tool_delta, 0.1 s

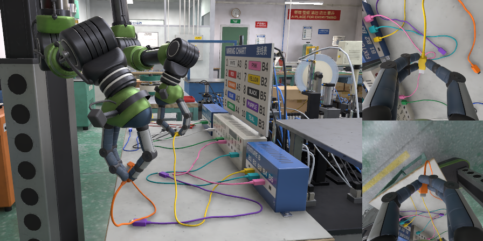R -94 211 519, -1 100 1, -93 -1 37, 1, tips 0 -10 143, 12 1 142, -12 16 147. L -11 235 906, 23 95 -20, -94 27 22, 10, tips 0 13 144, 12 -13 146, -12 -13 146. Base. Camera 383, 0 22 98, 100 0 0

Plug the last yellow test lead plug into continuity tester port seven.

R500500500500500500499t500515493i500496498m500480491 L436478508507505548490t500475487i500521490m500522490 B500500500
